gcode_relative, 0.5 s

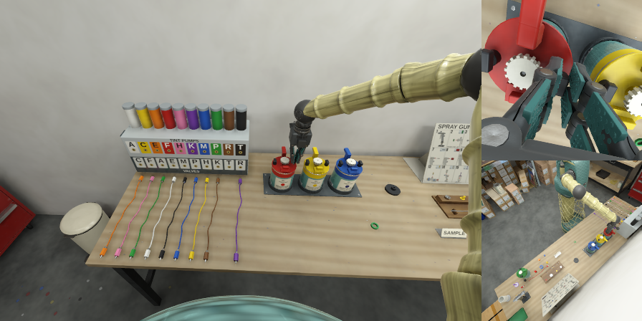R 832 -249 184, 0 0 -100, -6 -100 0, 11. Base. Camera 133 -1 821, 73 0 -68, -1 -100 0

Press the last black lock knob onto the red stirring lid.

G91 G1 X-0.6 Y0.4 Z-12.6 A0.0 B0.0 C0.0 S0.3
